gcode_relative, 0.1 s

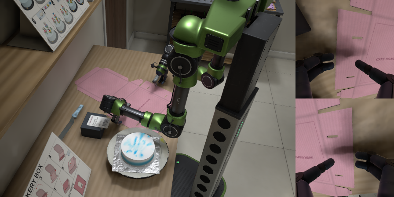R 417 -193 27, 0 21 -98, 0 -98 -21, 45, tips 0 -31 130, 12 31 130, -12 30 130. L 419 181 27, 0 -21 -98, -1 -98 21, 45, tips 0 31 129, 12 -31 130, -12 -30 131. Base. Camera -281 1068 1221, 38 -63 -68, -83 -56 5

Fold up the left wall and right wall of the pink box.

T1 G91 G1 X0.0 Y0.5 Z-4.6 A0.0 B0.0 C0.0 S45.2
T2 G91 G1 X-0.2 Y-0.3 Z-4.6 A0.0 B0.0 C0.0 S44.4
